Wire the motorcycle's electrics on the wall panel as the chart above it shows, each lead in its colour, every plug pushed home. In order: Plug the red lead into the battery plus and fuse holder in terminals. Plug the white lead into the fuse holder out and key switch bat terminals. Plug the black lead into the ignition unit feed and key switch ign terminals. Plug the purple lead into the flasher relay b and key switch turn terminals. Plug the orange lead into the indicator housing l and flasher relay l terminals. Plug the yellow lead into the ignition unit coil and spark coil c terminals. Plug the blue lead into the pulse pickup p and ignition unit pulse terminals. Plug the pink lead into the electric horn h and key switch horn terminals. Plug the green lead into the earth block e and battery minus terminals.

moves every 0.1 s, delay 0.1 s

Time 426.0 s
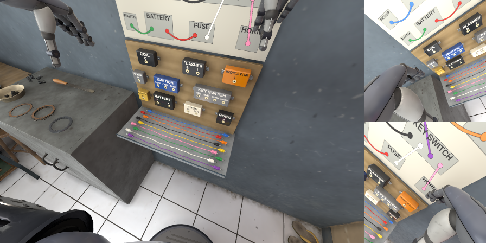C549 R545530346500600500523500597096t515488623i521606624m504606625r487607622l472604602e601512279 L432539343500600500477500403096t515512623i521394624m504394625r487393622l472396602e372518266 E514549

hold
Lm500502500
Li498500500m500519499r500511501l500502501
Li496500500m500544485r500542494l502524507
Li495500500m501555462r502563467l506554496
Lm502541456r503551448l507561468
Li498500500m502518469l505539455
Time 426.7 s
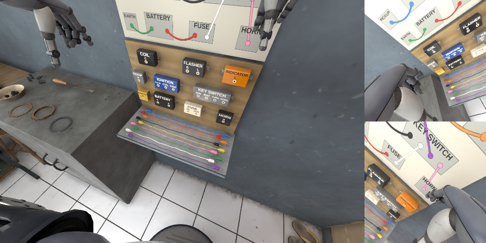C549 R545530346500600500523500597096t515488623i521606624m504606625r487607622l472604602e601512279 L432539343500600500477500403076t515512623i517395624m505447600r488449603l476437606e372518266 E514549

Lm501504487l501511465
Lm500501494l500499484
L500500500m500500495r500500495l500499494
Rm500498500 Ll501500497
Ri498500500m500481499r500489501l500498501
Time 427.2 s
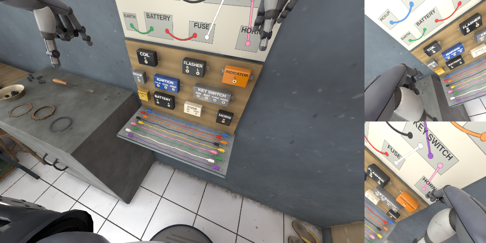C549 R545530346500600500523500597096t515488623i521606624m504606625r487607622l472604602e601512279 L432539343500600500477500403072t515512623i516395624m506456575r490460568l478461561e372518266 E514549

Ri496500500m500456485r500458494l502476507
Ri495500500m502445462r502437467l506446496
Rm502459456r503449447l507439468
Ri498500500m502482469r502476456l505461455
Rl501489465
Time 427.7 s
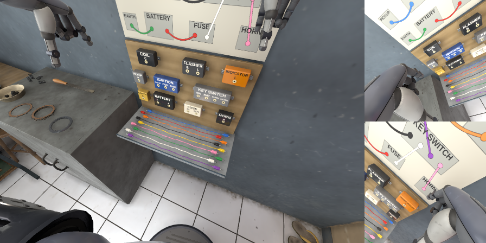C549 R545530346500600500523500597072t515488623i516604624m506546585r490540580l478541587e601512279 L432539343500600500477500403072t515512623i516395624m506456574r490460566l479461560e372518266 E514549

Rm500499494r500500496l500501484
Rm500500495r500500498l500501494
R500497499r500501496l501500497 L500497500
R500490499e500491500 L500490500e500491500
R500482500r500500498e500482500 L500482499e500482500
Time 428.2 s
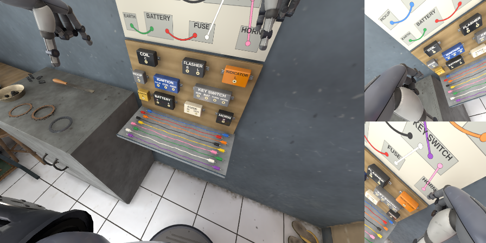C549 R545530346500600500523500597072t515488623i516605624m506544574r490540567l479539560e601512279 L431538343500600500477500403072t515512623i516395624m506456574r490460566l479461560e372518266 E514549

R500476500r500500499e500477500 L500476499e500476500
R500473499e499476500 L500473499e501474500
R500474499e499476500 L500474500e501475500
R500477500e500477499 L500477500e501477500
R500480501e500479500 L500480500e500480500
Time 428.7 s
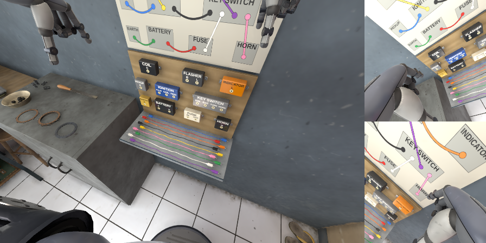C549 R545529346500600500523500597072t515488623i516605624m506544574r490540566l479539560e601513279 L431537343500600500477500403072t515512623i516395624m506456574r490460566l479461560e372518266 E514549

R500485500e502482500 L500485500e498484501
hold
hold
hold
R501499501
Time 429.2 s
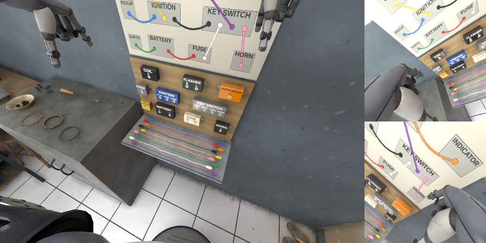C549 R545530346500600500523500597072t515488623i516605624m506544574r490540566l479539560e601512279 L431539343500600500477500403072t515512623i516395624m506456574r490460566l479461560e372518267 E514549

hold
R500499498
R498499493
R497500487
R495500478
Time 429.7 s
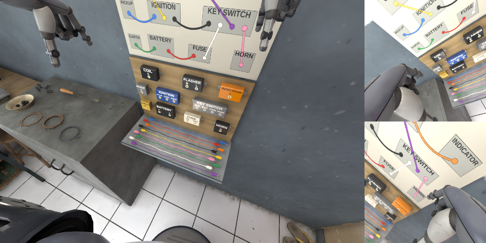C549 R545530345500600500523500597072t515488623i516605624m506544574r490540566l479539560e601512279 L431538343500600500477500403072t515512623i516395624m506456574r490460566l479461560e372518266 E514549

R493499471
R492499467
R493499468
R495500476e504493491
R496500485e502492492
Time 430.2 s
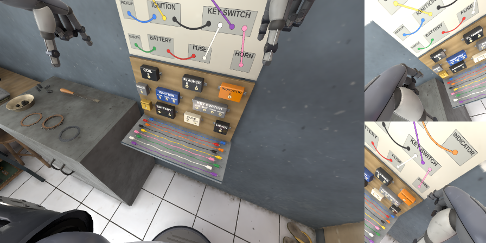C549 R541530330500600501523499597072t515488623i516605624m506544574r490540566l479539560e605510275 L431538343500600500477500403072t515512623i516395624m506456574r490460566l479461560e372518267 E514549

Re501494495
R500500498
hold
R500500500
hold
B500500505
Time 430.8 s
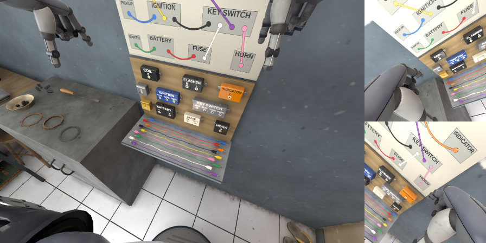C549 R540530327500600500523500597072t515488623i516605624m506544574r490540566l479539560e606508273 L431539343500600500477500403072t515512623i516395624m506456574r490460566l479461560e372518266 E514549

B500500512
B500500521
B499500529
B499500537
B499500544
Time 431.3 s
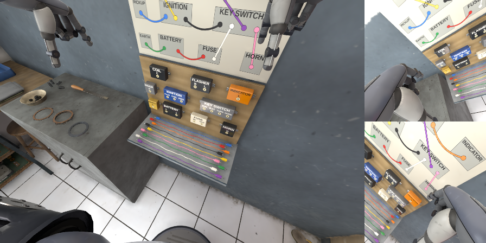C549 R540531327500600500523500597072t515488623i516605624m506544574r490540566l479539560e606508271 L431539343500600500477500403072t515512623i516395624m506456574r490460566l479461560e372518268 E514549

R499499500 L499499499 B499500551
R499500500 B499500557
R499500500 L499500499 B499500563
B499500568
B499500573
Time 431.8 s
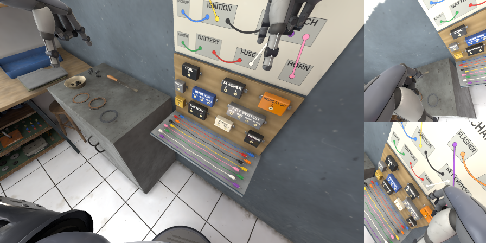C549 R540531327500600500523500597072t515488623i516605624m506544574r490540566l479539560e606508270 L431539343500600500477500403072t515512623i516395624m506456574r490460566l479461560e373518270 E514549

B499500577
B498500581
B498500583
R499499499 L499499499 B498500585
B499500585
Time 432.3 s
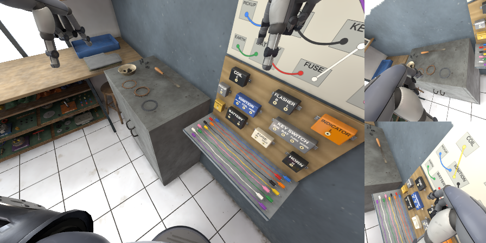C549 R540531327500600500523500597072t515488623i516605624m506544574r490540566l479539560e607508269 L431539343500600500477500403072t515512623i516395624m506456574r490460566l479461560e373518270 E514549

B499500585
B498500585
B498500584
B499500581
B499500577
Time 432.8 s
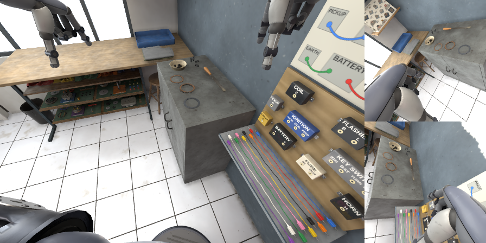C549 R540530327500600500523500597072t515488623i516605624m506544574r490540566l479539560e607508270 L431539343500600500477500403072t515512623i516395624m506456574r490460566l479461560e373518270 E514549

L501500500 B498500573
B498500569
R501500499 B499500564
B499500558
L501500500 B499500551
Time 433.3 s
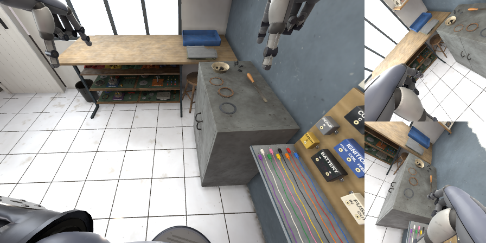C549 R540530327500600500523500597072t515488623i516605624m506544574r490540566l479539560e606508271 L431539343500600500477500403072t515512623i515395624m506456574r490460566l479461560e373518269 E514549

R502500500 B499500544
B500500536
L502499500 B500500529
B499500521
B499500513
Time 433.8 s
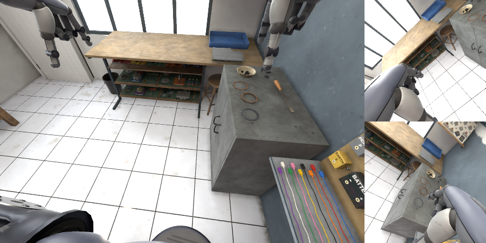C549 R540530327500600500523500597072t515488623i516605624m506544574r490540566l479539560e606508272 L431539343500600500477500403072t515512623i515395624m506456574r490460566l479461560e372518267 E514549

R501500498 L501500500 B501500505
B508500500
B519500499
R502501504 B531500499
B543500499
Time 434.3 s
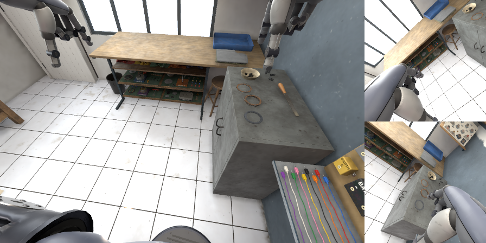C549 R540530327500600501523499597072t515488623i516605624m506544574r490540566l479539560e605508273 L432538344500600501477501403072t515512623i515395624m506456574r490460566l479461560e372518267 E514549

B553500499
B560500499
B563500500
B565500500
B564500500
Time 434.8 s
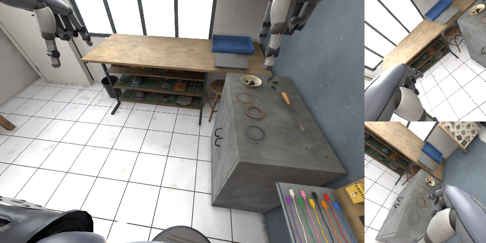C549 R541530327500600500523500597072t515488623i516605624m506544574r490540566l479539560e605508269 L431539343500600500477500403072t515512623i515395624m506456574r490460566l479461560e371518263 E514549

B560500500
B554500500
B545500500
B534500500
B522500500
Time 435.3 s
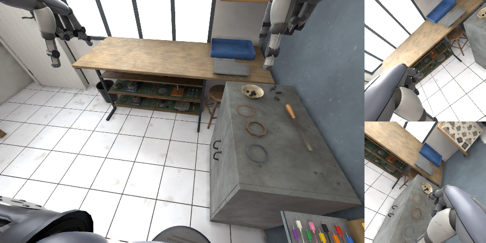C549 R540531327500600499523501597072t515488623i516605624m506544574r490540566l479539560e605508269 L431539343500600499477499403072t515512623i515395624m506456574r490460566l479461560e371518263 E514549

hold
B501500497
B499500490
B499500482
B499500474
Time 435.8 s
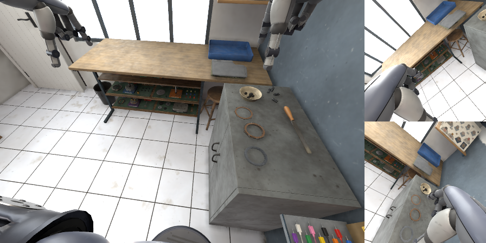C549 R541530327500600500523500597072t515488623i516605624m506544574r490540566l479539560e606508274 L432538343500600500477500403072t515512623i515395624m506456574r490460566l479461560e372518267 E514549

L503501503 B500500467
R502501501 B500500460
R502500499 B499500454
L501499498 B498500447
B499500441
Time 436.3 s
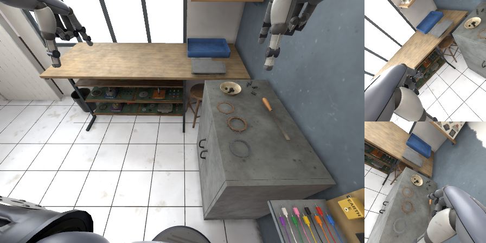C549 R541531327500600500523500597072t515488623i516605624m506544574r490540566l479539560e605508274 L432539343500600500477500403072t515512623i515395624m506456574r490460566l479461560e371518264 E514549

B499500436
L501500502 B499500432
B498500427
R501500499 B499500423
L501499498 B499500420
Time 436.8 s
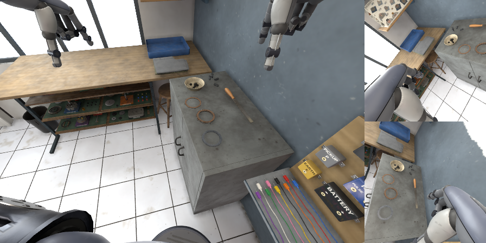C549 R541531327500600500523500597072t515488623i516605624m506544574r490540566l479539560e604508275 L432539344500600500477500403072t515512623i515395624m506456574r490460566l479461560e371517263 E514549

B498500417
B498500415
B498500414
B499500414
B499500414
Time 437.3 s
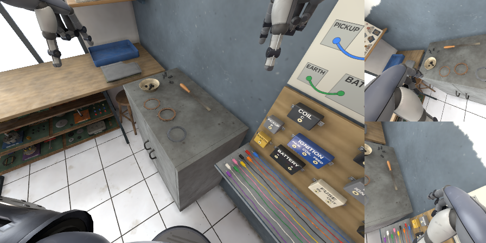C549 R541531327500600500523500597072t515488623i516605624m506544574r490540566l479539560e604508276 L432539344500600500477500403072t515512623i515395624m506456574r490460566l479461560e371517263 E514549

B498500415
B498500417
B498500419
B499500422
B499500425
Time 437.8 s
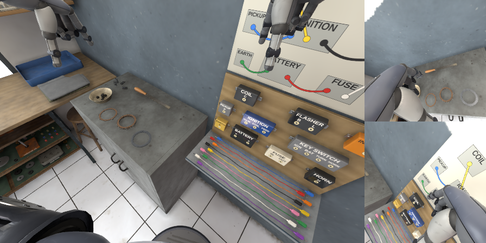C549 R541531327500600500523500597072t515488623i516605624m506544574r490540566l479539560e604508276 L432539344500600500477500403072t515512623i515395624m506456574r490460566l479461560e371517263 E514549

B499500429
B498500434
B499500440
R499499499 B499500446
L499500499 B499500451
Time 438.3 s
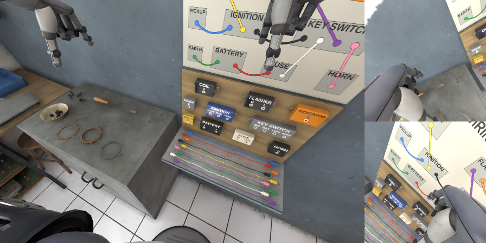C549 R541531327500600500523500597072t515488623i516605624m506544574r490540566l479539560e605509275 L432538344500600500477500403072t515512623i515395624m506456574r490460566l479461560e371517264 E514549

B499500458
B499500465
B499500472
L499500499 B500500479
R499500500 B500500487
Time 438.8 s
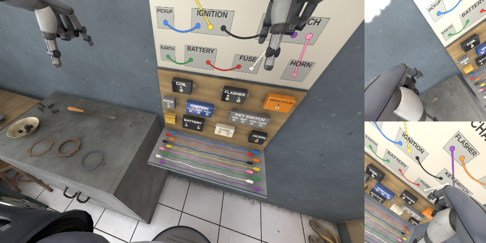C549 R541530327500600500523500597072t515488623i516605624m506544574r490540566l479539560e605508273 L432539344500600500477500403072t515512623i515395624m506456574r490460566l479461560e371517266 E514549

L498500500 B500500494
L498500500
hold
hold
hold
